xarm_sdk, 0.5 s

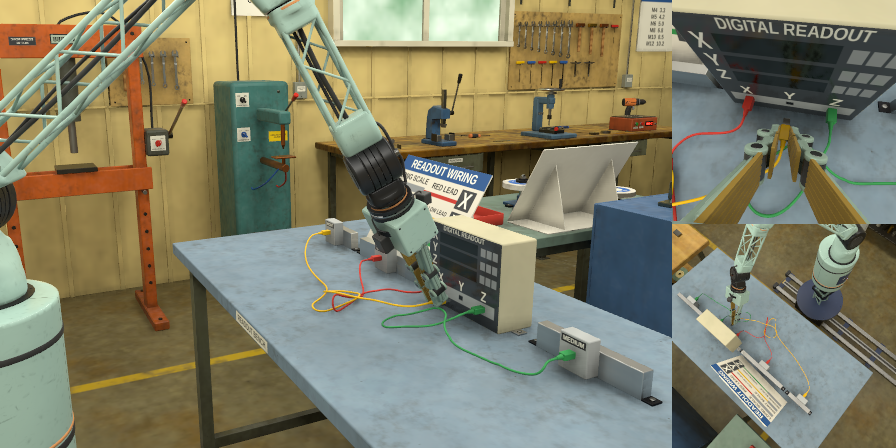R -5 -880 66, 24 -47 -85, -95 -29 -11, 15. Base. Camera -1244 -380 537, 95 -22 -24, -23 -97 -1
arm.set_servo_cartesian([-5.1, -880.2, 65.6, -172.5, -31.1, -76.9])
arm.set_gripper_position(72)
base.move(0.0, 0.0, 0.0)

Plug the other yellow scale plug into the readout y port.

arm.set_servo_cartesian([-2.3, -894.1, 62.6, -173.1, -31.5, -76.9])
arm.set_gripper_position(1)
base.move(0.1, 0.0, 0.0)
